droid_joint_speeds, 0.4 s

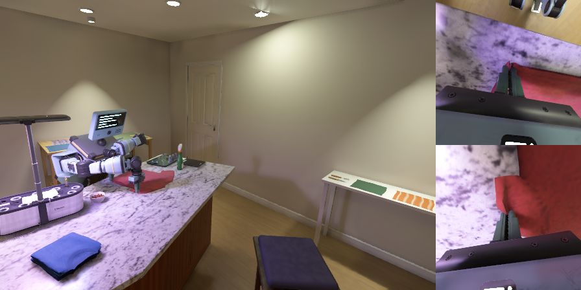R joints 134 25 -93 63 -82 96 -141, 647 -198 15, 0 -1 -100, 1 100 -1, 4. L joints 148 -7 -95 99 113 -79 102, 343 -120 15, 0 0 -100, 0 100 0, 4. Torso joints 311. Base. Camera 1607 -1334 727, -32 92 -25, 94 34 5

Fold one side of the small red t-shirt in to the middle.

[0.14, -0.09, -0.04, 0.00, 0.03, 0.03, 0.09, 0.97, 0.03, 0.09, 0.05, 0.08, 0.01, 0.01, 0.01, 0.97, -0.001, 0.000, 0.000, 0.000]
